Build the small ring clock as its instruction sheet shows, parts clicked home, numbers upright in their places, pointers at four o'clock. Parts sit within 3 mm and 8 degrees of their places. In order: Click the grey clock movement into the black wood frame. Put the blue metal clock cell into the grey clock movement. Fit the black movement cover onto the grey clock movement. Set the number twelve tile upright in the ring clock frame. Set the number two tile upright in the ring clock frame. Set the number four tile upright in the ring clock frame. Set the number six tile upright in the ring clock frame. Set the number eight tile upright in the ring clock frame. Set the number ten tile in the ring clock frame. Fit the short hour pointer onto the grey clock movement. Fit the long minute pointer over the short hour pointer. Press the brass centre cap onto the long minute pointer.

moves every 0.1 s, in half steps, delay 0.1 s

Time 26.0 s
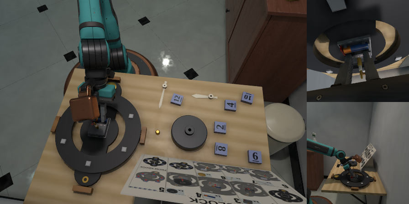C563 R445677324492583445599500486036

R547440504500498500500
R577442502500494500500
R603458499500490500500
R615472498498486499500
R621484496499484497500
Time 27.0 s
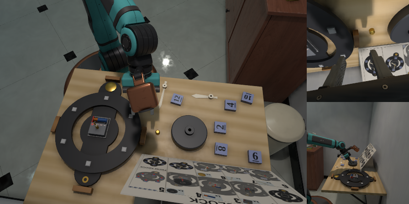C563 R489664324501582443600501504050

R624498496499482497500
R622502495499484497500
R616506493499486497500
R604514490501490498500
R575520483
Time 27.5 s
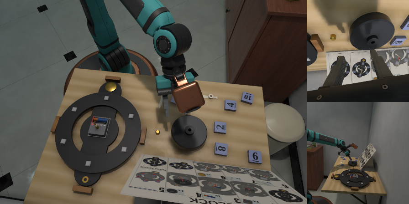C563 R516665323508582443599500515050

R545526481
R519518486
hold
hold
hold
hold
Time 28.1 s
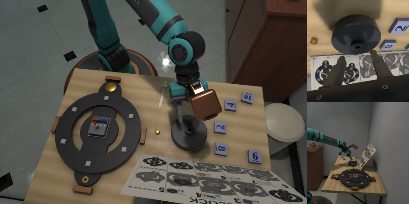C563 R522669320509582444599500516050

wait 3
R500512493
R502526482498500499500
R503540473
R502542471
R502538475
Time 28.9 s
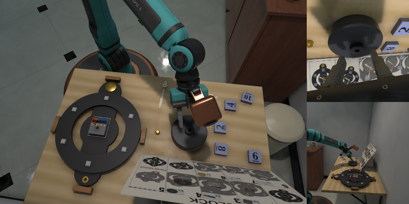C563 R523675316509582443599500516050

R501530479
R500518488
hold
hold
hold
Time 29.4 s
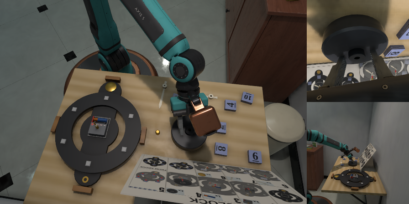C563 R523679313509582443599500516050

R499496502500500500460
R499496502500500500460
R497498501500500500460
R497498501500500500468
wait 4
R490472501
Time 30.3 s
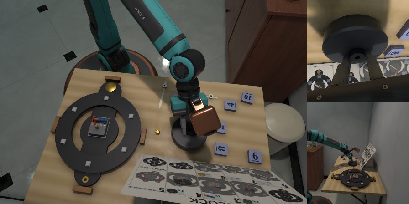C563 R523679313509582443599500516031

R478446500
R453418503
R429408504
R410408504
R398416504
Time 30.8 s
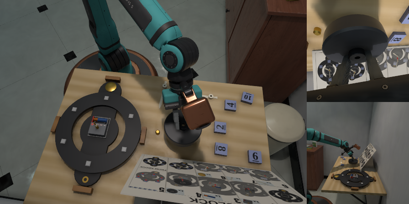C563 R513664314510582443599500516031

R388432505
R382444506
R374462508
R370476507
R368490506
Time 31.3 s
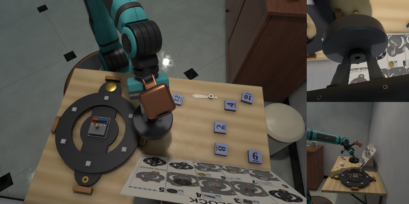C563 R490653314510582443599499516031

R366498505499500502500
R368504506
R368508506
R374514505
R382516503
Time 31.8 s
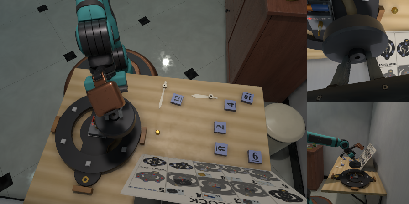C563 R458653316510582443599499517031

R405520504
R432520502
R464516501
R484508499
hold
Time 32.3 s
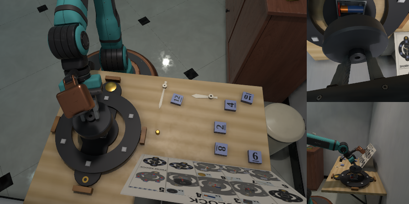C563 R444657316509582443599500516031

hold
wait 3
R498502499
hold
hold
hold
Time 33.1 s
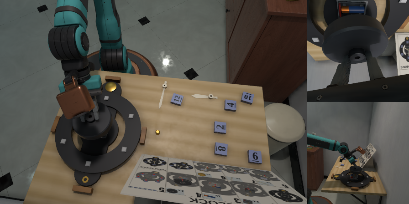C563 R444657316509582443599500516031

R498508499
R498518499
R498530499
R497536501
R497542501
R497544501
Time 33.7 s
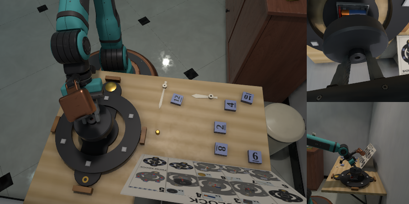C563 R444663316509582443599500516031

R498542499
R498540499
R500534500
R499528502
R499522502
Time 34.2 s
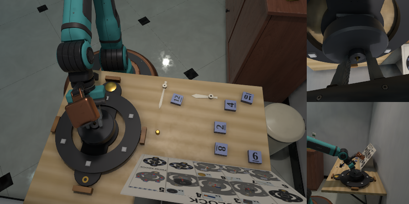C563 R444672316509582443599500516031

R497518501
R498514499
R498510499
R498508499
hold
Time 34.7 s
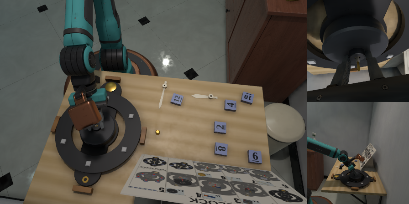C563 R444676316509582443599500516031

hold
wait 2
R500498500500502500519
hold
hold
R497498501
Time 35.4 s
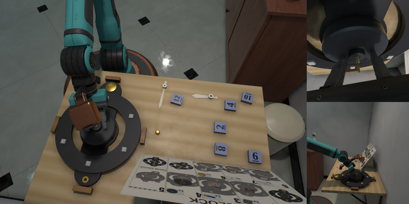C563 R444676316509582443599500515050

hold
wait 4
R499474502500500500508
R500448507
R511428528500502500500
R526430552500504500500
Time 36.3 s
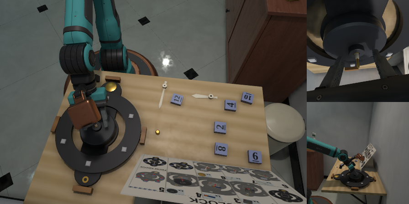C563 R444671317509582443599500515058

R554450565500510500500
R573472563500516500500
R589490554501520498500
R590496548501520498500
R591500544501520498500
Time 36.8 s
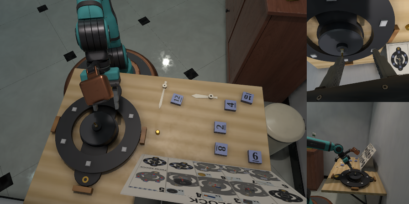C563 R458662330503582442600500505058

R592502542501520498500
R594504543501520498500
R596508542501520498500
R598512543501522498500
R602518544501522498500
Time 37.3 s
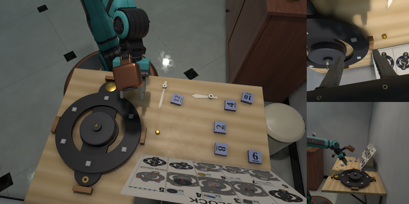C563 R479663340494581442599500489058

R608522547503524499500
R610526547503524499500
R610530547503522499500
R606536542503518499500
R598540536503512499500
